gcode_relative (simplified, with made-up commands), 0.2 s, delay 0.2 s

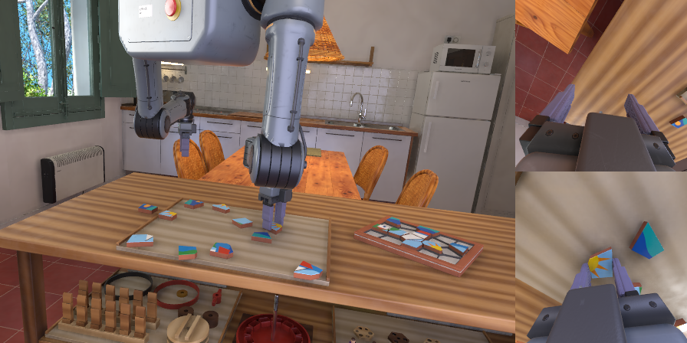R 252 -91 32, 0 0 -100, -100 6 0, 42. L 389 495 133, 0 0 -100, -57 -82 0, 94. Base. Camera -558 -682 423, 75 62 -23, 65 -76 7

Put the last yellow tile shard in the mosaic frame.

T1 G91 G1 X0.5 Y-0.2 Z9.7 A0.0 B0.0 C0.0 S37.9
